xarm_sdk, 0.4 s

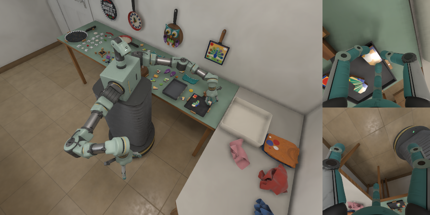R 311 -538 204, 0 0 -100, -31 95 0, 142, tips 0 -82 147, 71 41 147, -71 41 147. L 729 242 46, 26 -7 -96, 93 -26 27, 35, tips 0 19 143, 27 -10 146, -27 -9 146. Base. Camera 551 -760 1128, -16 58 -80, 94 33 5
right.set_servo_cartesian([311.4, -538.5, 204.3, 179.9, 0.1, -161.8])
right.set_gripper_position(850)
right.move_thumb(0.0, -81.8, 146.7)
right.move_index(70.7, 40.8, 146.7)
right.move_middle(-70.7, 40.8, 146.7)
left.set_servo_cartesian([728.8, 241.5, 46.5, 164.3, 0.0, 74.3])
left.set_gripper_position(209)
left.move_thumb(0.0, 19.2, 142.6)
left.move_index(26.9, -9.6, 146.4)
left.move_middle(-27.2, -9.0, 146.4)
base.move(0.0, 0.0, 0.0)

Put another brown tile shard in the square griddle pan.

right.set_servo_cartesian([311.6, -539.0, 203.9, 179.8, 0.1, -161.8])
right.move_index(70.7, 40.8, 146.8)
right.move_middle(-70.7, 40.8, 146.8)
left.set_servo_cartesian([728.9, 241.2, 43.1, 164.2, -0.3, 73.9])
left.set_gripper_position(122)
left.move_thumb(0.0, 18.9, 142.9)
left.move_index(10.7, -6.4, 140.7)
left.move_middle(-11.0, -6.1, 140.8)
